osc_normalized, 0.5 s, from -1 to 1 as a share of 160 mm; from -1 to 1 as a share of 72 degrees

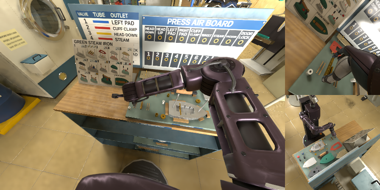R 438 137 73, 1 0 -100, 100 9 1, 43, tips 13 1 104, 13 76 105, 5 37 56, -8 33 51, -18 33 46. Base. Head 14 50. Camera 127 19 506, 63 16 -76, 25 -97 0

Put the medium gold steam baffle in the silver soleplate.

[0.058, -0.594, 0.357, 0.000, 0.003, -0.006, 0.29, 0.000, 0.000, 0.000, 0.000, 0.000, 0.000, 0.000, 0.007, -0.017, -0.006, 0.005, -0.022, -0.002, 0.007, -0.012, 0.000, 0.000, 0.000, 0.000, 0.000]
